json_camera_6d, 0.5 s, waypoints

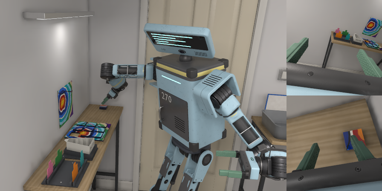R -304 45 2044, -69 67 29, 9 -31 95, 71. L 286 247 965, -99 -3 16, 16 -35 92, 110. Base. Camera 782, 5 -95 -31
{"right": {"position": [-0.304, 0.045, 2.044], "rotation": [-0.722, -0.675, -0.153, 0.092, -0.313, 0.945], "gripper": 0.071}, "left": {"position": [0.286, 0.247, 0.965], "rotation": [-0.027, -0.936, -0.351, 0.162, -0.351, 0.922], "gripper": 0.110}, "base": [0.000, 0.000, 0.000]}

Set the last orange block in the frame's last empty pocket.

{"right": {"position": [-0.299, 0.047, 2.099], "rotation": [-0.721, -0.676, -0.154, 0.095, -0.316, 0.944], "gripper": 0.071}, "left": {"position": [0.286, 0.247, 0.965], "rotation": [-0.027, -0.936, -0.351, 0.162, -0.351, 0.922], "gripper": 0.110}, "base": [0.000, 0.000, 0.000]}
